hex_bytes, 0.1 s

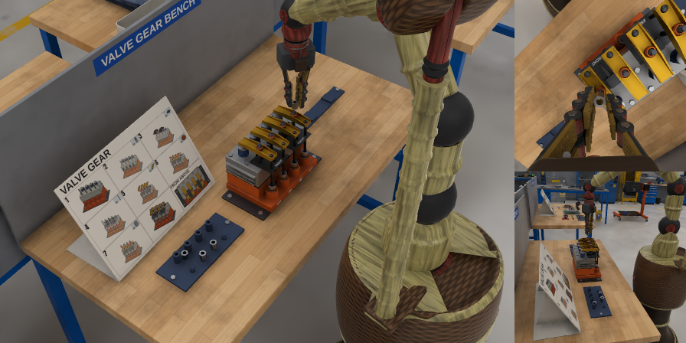R 77 1195 1419, 0 100 0, -96 0 -27, 16. Base. Camera 1451, -2 72 69, 100 2 0

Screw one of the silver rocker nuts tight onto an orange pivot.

8008058098047F180EEE1800800800
